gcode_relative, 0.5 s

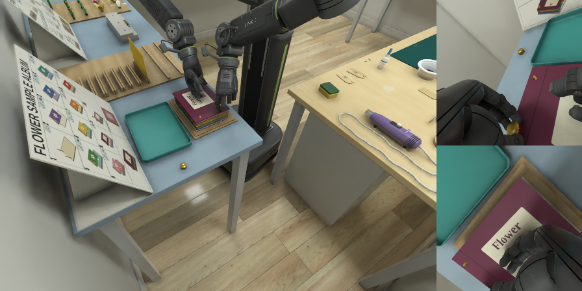R 448 167 886, 22 95 -22, -5 -22 -98, 18, tips 13 24 105, 20 55 105, 5 55 106, -8 34 56, -18 33 50. L 423 243 863, 0 0 -100, -76 -65 0, 10, tips 11 -28 104, 21 -50 106, 6 -51 106, -8 -36 47, -18 -35 43. Base. Camera 836 664 1368, -44 -46 -77, -73 68 1

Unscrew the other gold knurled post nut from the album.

T1 G91 G1 X0.0 Y0.0 Z0.0 A0.0 B0.0 C0.0 S22.6
T1 M100 (middle) -0.1 -0.1 -0.9
T2 G91 G1 X-0.5 Y0.0 Z-3.8 A0.0 B0.0 C0.0 S11.5
T2 M100 (thumb) -2.9 12.2 3.4
T2 M100 (index) 1.9 -7.6 2.7
T2 M100 (middle) 0.5 -8.9 3.6
